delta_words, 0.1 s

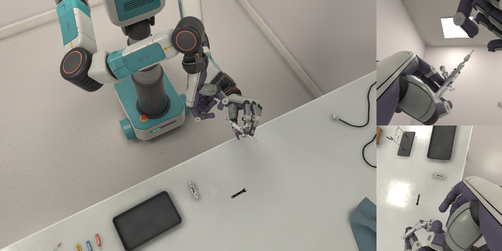R 72 789 448, 77 55 -33, -64 68 -36, 4, tips 18 32 104, 18 64 105, 6 37 87, -9 31 78, -18 32 70. L 142 847 419, 0 12 -99, -56 82 10, 21, tips 15 -29 122, 24 -65 123, 6 -66 123, -8 -29 64, -17 -31 56. Camera 1928, -1 89 46, 100 1 0

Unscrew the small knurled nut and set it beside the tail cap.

R right 7 down 5 near 3 open 1t500500500m500500500r500500499l501500500 L right 0 tipaway 0 close 15t503476491i499509498m499512495r500500499l501500501
